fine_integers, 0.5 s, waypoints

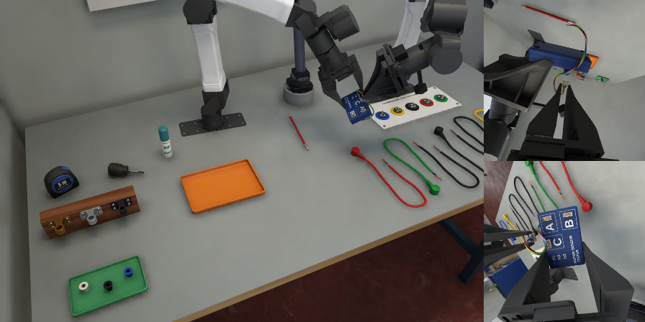R 257 40 156, 23 52 -82, -20 -80 -56, 54. L 298 54 194, -25 -81 -53, 97 -17 -19, 10. Camera 1023 -448 751, -71 17 -68, 26 97 -2
25725,4017,15581,-25246,3544,-2224,5426,29847,5405,19431,17444,16353,-11498,990

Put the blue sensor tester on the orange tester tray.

25725,4017,15581,-25246,3544,-2224,4426,30178,4972,19452,17338,16249,-11389,0
